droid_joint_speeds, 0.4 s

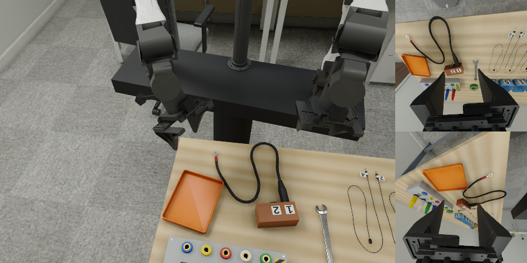R joints 31 19 89 44 73 -33, 420 -48 159, 23 48 -85, -93 37 -4, 75. L joints 5 -3 102 66 89 15, 336 262 198, 25 -4 -97, -16 98 -8, 75. Camera 854 154 754, -60 -23 -77, -31 95 -4

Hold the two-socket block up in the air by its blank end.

[0.21, 0.42, -0.40, -0.23, -0.17, -0.37, 0.00, 0.05, -0.11, 0.10, -0.15, -0.01, 0.09, 0.00]
